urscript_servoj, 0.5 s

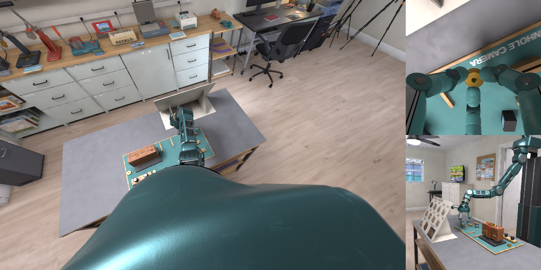R joints 12 30 62 33 -64 121, 603 -53 80, 6 -1 -100, -79 -62 -4, 19, tips 0 -16 153, 15 9 152, -16 9 152. Torso joints 841. Base. Camera 93 -24 858, 46 -17 -87, -35 -94 0
servoj([0.2055, 0.5153, 1.0818, 0.5837, -1.1102, 2.1199])
rq_move(223)
set_thumb([0.000, -0.016, 0.153])
set_index([0.015, 0.009, 0.152])
set_middle([-0.016, 0.009, 0.152])
set_torso([0.841])
set_base([0.000, 0.000, 0.0000])

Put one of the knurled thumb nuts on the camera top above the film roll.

servoj([0.1149, 0.2340, 1.7201, 0.7117, -1.1951, 1.9225])
rq_move(248)
set_thumb([0.000, -0.006, 0.148])
set_index([0.004, 0.003, 0.146])
set_middle([-0.003, 0.002, 0.145])
set_base([0.000, 0.000, -0.0001])
